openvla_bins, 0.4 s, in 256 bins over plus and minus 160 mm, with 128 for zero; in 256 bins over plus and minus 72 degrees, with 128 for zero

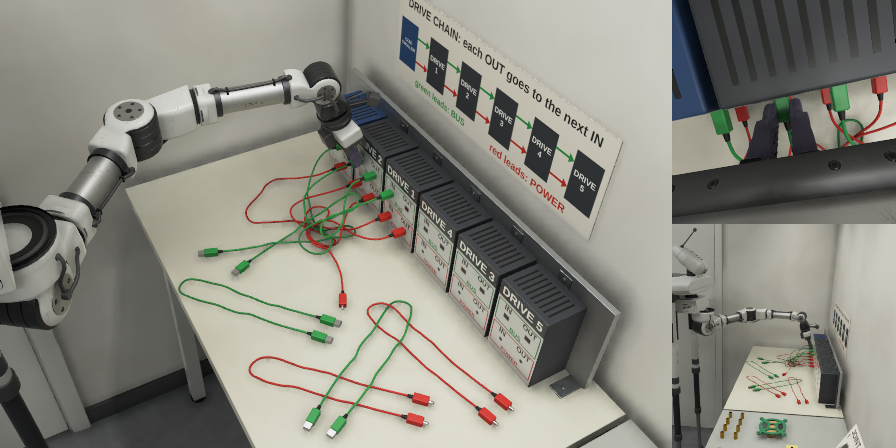R 39 -142 1541, 30 57 76, 48 60 -64, 14. Base. Camera 1053, 1 -74 -68

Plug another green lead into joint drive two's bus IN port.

129 128 129 128 128 128 62 128 128 128
